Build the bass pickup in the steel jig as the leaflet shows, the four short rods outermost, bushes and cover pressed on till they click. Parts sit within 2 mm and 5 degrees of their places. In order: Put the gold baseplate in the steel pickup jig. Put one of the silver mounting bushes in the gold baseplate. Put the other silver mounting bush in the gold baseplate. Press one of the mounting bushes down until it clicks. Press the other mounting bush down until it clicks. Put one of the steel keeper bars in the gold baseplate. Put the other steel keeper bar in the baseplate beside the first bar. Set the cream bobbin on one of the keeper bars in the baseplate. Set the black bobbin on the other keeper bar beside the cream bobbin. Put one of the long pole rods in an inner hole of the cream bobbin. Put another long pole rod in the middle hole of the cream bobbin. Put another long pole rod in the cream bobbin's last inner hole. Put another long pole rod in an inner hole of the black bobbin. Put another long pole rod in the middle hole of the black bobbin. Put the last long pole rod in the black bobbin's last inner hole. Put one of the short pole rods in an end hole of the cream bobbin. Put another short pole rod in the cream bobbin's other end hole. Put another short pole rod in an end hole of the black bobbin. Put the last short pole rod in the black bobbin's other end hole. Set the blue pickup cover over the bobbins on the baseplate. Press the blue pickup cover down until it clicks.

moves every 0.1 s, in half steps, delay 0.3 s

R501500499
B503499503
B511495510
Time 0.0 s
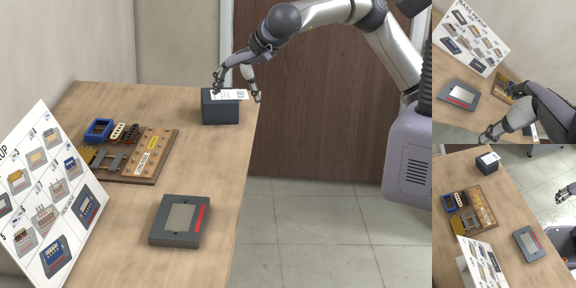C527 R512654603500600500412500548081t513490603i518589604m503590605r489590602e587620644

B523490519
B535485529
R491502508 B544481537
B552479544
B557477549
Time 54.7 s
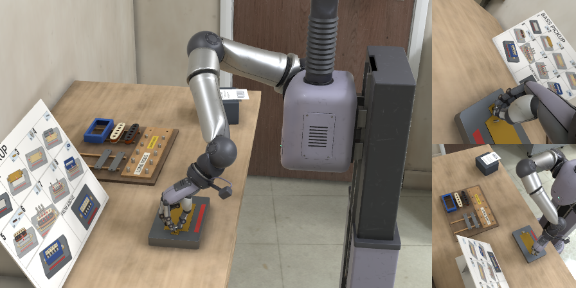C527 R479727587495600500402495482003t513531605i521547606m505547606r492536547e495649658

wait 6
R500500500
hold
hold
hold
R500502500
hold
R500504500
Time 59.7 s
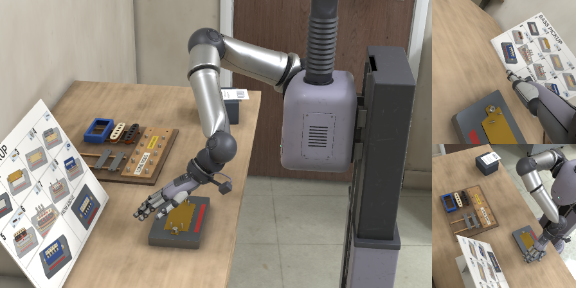C527 R479725587495600500402495482023t550586562i522616586m504627587r486617586e496647658

Rt476467496i500464498m503462458r505452456
Rr502484466
Rt490488497i500499500
Rt493494497i500502501r500499496
R503500500495500507500t493494499i499504501r500500498
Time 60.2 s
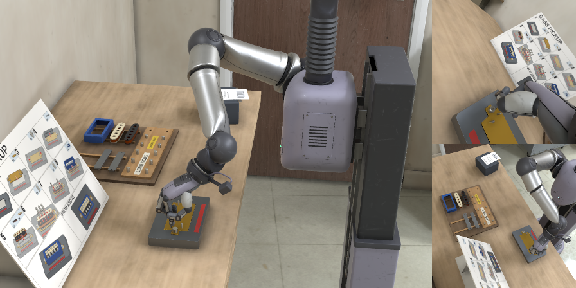C527 R479725587495600500402495482000t529550572i515543605m505539572r491536570e496647658

R504502504486500518500t494496498i499505501e497504503
R505506506482500527500t495497496
R507510505479500530500t497498499i499504500
R506512503482500525500t498498498i499503501
R506512500488500516500i499503501
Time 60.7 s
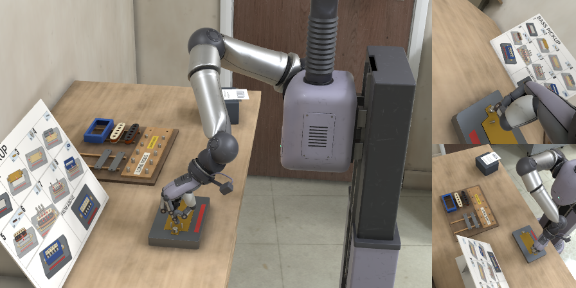C527 R479725587491600498402491483000t521538571i515537603m505537562r491534556e496647658

R503512500i500501501
R501512499t499500499i499502502
R500514500
R500518500i500499500
R500524500i500499500
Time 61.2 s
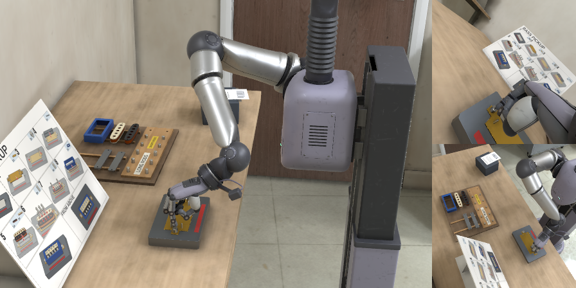C527 R479727588476596487405474485000t518537568i514541604m505537562r491534555e495649657

R500530500i500501500
R500534500i500500501
R503534500i500499500
hold
R503534500i500498499
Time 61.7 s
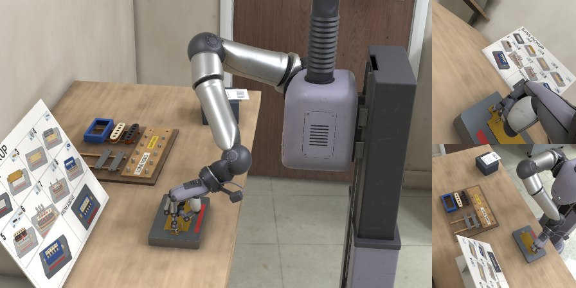C527 R479728588474596486405472485000t517537568i514541605m505537562r491534555e495649656

R503534500i501497499
R503534500i501496499
R503534500i501497499
Ri500496499
R500532500i501494498
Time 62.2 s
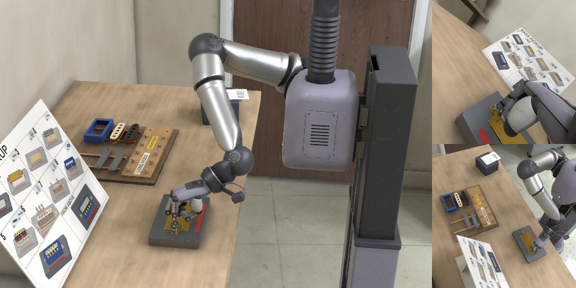C527 R480728588473595486405471485000t517537568i514544606m505537562r491534555e495650656

hold
Ri501493498
hold
R497530500i501490497
R497522500
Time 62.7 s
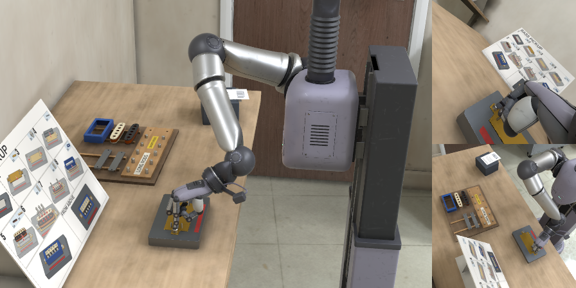C527 R481728588473595486406471485000t517537568i514545606m505537562r491534555e495650656

R497510500i502490496
R497500500
R497490500503498492500i502490496
R497482500502498487500i501491496
R497474500504500483500i501492497
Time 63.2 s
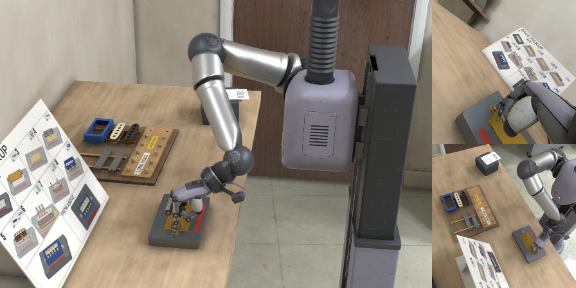C527 R480728588474596486405472485000t517537568i514542605m505537562r491534555e495649656

R494472500505500479500i499502501
R494474497504500478500i499505502
R496482498504500483500i499506502
R499490499i499505502
hold
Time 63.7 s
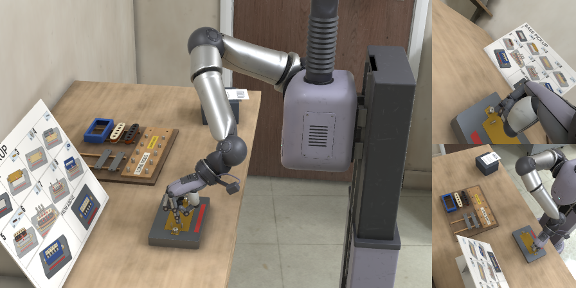C527 R479724588484598489403482484000t517536568i515536603m505537562r491534555e495647660

Ri500501501
Ri500501500
hold
hold
hold
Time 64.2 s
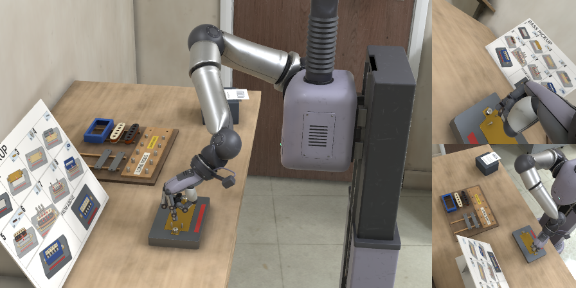C527 R479722588489599490402488484000t517537568i515540604m505537562r491534555e496646662

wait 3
R504488513499502501500
R506478530500506503500
R508476563500516508500
R513486591499524511500e508482547
R517494611499532514500e507484553
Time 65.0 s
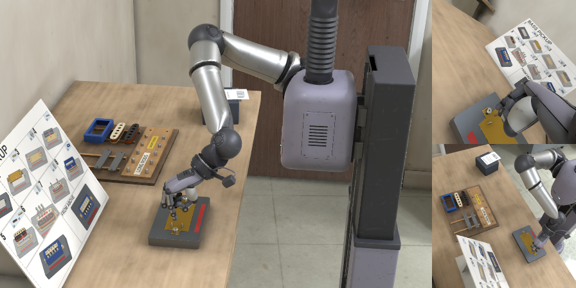C527 R479722588489599490402488484000t517537568i515540604m505537562r491534555e496646662

R520500620499536517500e506486551
R519510616501534516500
R516520604501530513500
R511534574
R506540543501510504500
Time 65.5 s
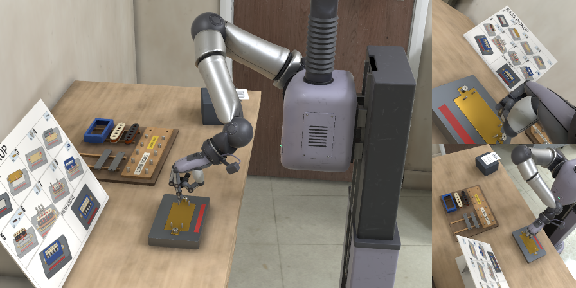C527 R482720608479597492402479503000t517537568i515540604m505537562r491534555e497641671

R503536519
R503526506
R501518501
R500516500
R500516500
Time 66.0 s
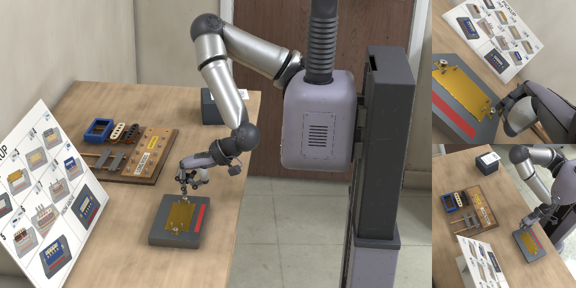C527 R484726620473596495404474513000t517537568i515540604m505537562r491534555e497643675

R501522499i499503501
R501528499
R500532497
R501534499
R501534499
